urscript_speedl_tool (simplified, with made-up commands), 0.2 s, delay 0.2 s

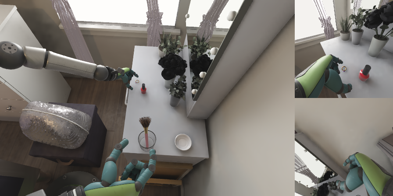R -15 396 89, 33 27 90, 94 1 -35, 34, tips 15 13 124, 15 80 125, 6 44 74, -10 40 66, -21 39 59. L -66 792 547, 51 84 -20, -32 -4 -95, 48, tips 15 -10 125, 15 -102 125, 6 -44 74, -10 -40 66, -21 -39 59. Camera 824, 1 87 49, 100 -2 0

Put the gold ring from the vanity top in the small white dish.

right: speedl(in_tool([0.000, 0.000, 0.000, 0.00, 0.00, 0.00]), a=5)
right: rq_move(166)
right: set_thumb([0.000, 0.000, 0.000])
right: set_index([0.000, 0.000, 0.000])
right: set_middle([0.000, 0.000, 0.000])
right: set_ring([0.000, 0.000, 0.000])
right: set_little([0.000, 0.000, 0.000])
left: speedl(in_tool([0.006, -0.035, -0.002, 0.12, -0.14, -0.16]), a=5)
left: rq_move(156)
left: set_thumb([0.000, 0.008, 0.000])
left: set_index([0.000, 0.041, 0.010])
left: set_middle([0.000, 0.000, -0.008])
left: set_ring([0.000, 0.000, -0.006])
left: set_little([0.000, 0.000, 0.000])
